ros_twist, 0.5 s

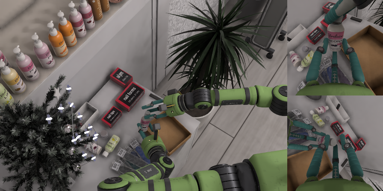R 436 374 811, 14 86 -49, 54 35 76, 32. L 399 395 738, 88 18 -43, 26 -95 14, 40. Camera -92 440 1891, 49 -5 -87, -15 -99 -3

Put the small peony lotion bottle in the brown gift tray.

right_twist: {linear: {x: -0.001, y: -0.001, z: 0.001}, angular: {x: 0.00, y: 0.00, z: 0.00}}
right_gripper: {position: 0.014}
left_twist: {linear: {x: 0.000, y: -0.001, z: 0.001}, angular: {x: 0.00, y: 0.00, z: 0.00}}
left_gripper: {position: 0.029}
